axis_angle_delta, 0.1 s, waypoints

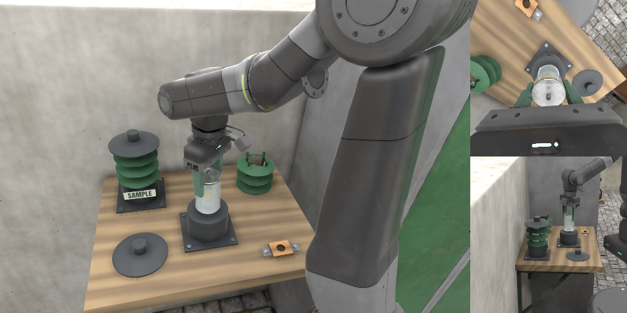R 457 -31 150, 0 0 -100, -32 95 0, 58. Camera 19 290 596, 61 -56 -56, -64 -77 6

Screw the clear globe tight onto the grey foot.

position: 0.0 0.1 0.0; rotation: 0.04 0.14 0.99 0.3; gripper: 6.6
